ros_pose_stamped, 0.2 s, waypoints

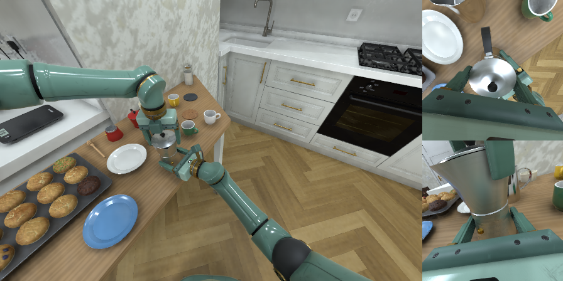R 515 184 40, 45 88 -13, 89 -45 0, 75. L 515 184 128, 0 1 -100, 9 -100 -1, 88. Base. Camera 143 3 528, 69 3 -72, 5 -100 0
right_pose: {position: {x: 0.5145, y: 0.1842, z: 0.0403}, orientation: {x: -0.639, y: -0.393, z: -0.564, w: 0.346}}
right_gripper: {position: 0.0746}
left_pose: {position: {x: 0.5152, y: 0.1844, z: 0.1282}, orientation: {x: -0.999, y: -0.045, z: -0.001, w: 0.003}}
left_gripper: {position: 0.0876}
base: {forward: 0.0000, left: 0.0000, turn_left: 0.000}

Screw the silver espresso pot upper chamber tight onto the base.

right_pose: {position: {x: 0.5153, y: 0.1838, z: 0.0381}, orientation: {x: -0.636, y: -0.402, z: -0.558, w: 0.350}}
right_gripper: {position: 0.0659}
left_pose: {position: {x: 0.5155, y: 0.1850, z: 0.1249}, orientation: {x: -1.000, y: -0.027, z: -0.001, w: -0.001}}
left_gripper: {position: 0.0776}
base: {forward: 0.0002, left: 0.0000, turn_left: 0.000}
